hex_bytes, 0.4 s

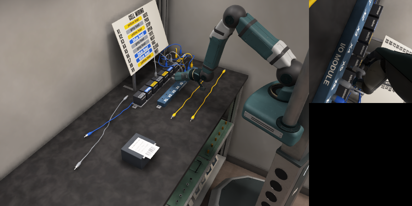R 133 956 1424, -15 46 88, -98 0 -17, 2, tips 19 34 106, 19 57 108, 6 46 62. Base. Camera 1027, 0 63 77, 100 0 0

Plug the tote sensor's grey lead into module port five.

8647F383E800800800FFF800800800800800800800800800800800800
